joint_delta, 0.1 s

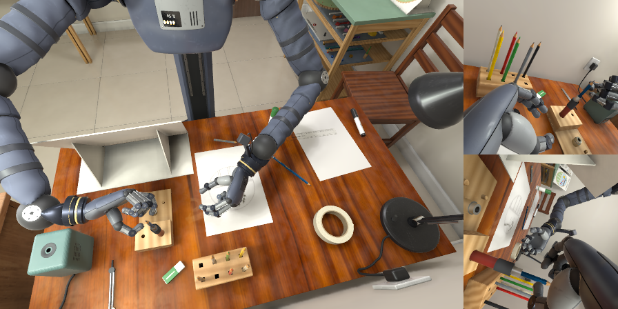R joints 74 37 -103 61 -5 63 -6, 614 -101 151, 55 76 -36, -80 60 5, 12, tips 18 27 106, 18 67 108, 7 43 74, -9 40 65, -22 39 59. L joints 26 36 -50 97 55 -18 61, 549 29 102, 5 -90 -43, -100 -5 0, 33, tips 15 -23 124, 24 -71 125, 6 -71 125, -10 -40 66, -21 -39 60. Torso joints 690. Base. Camera 764 70 708, -50 7 -86, 9 100 3

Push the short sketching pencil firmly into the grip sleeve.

R509531499534495498505501t500500500i501500499m500500500r500500500l500500500 L500500500500500500500501t500500500i500500500m500501500r500500501l500500501 B500500500
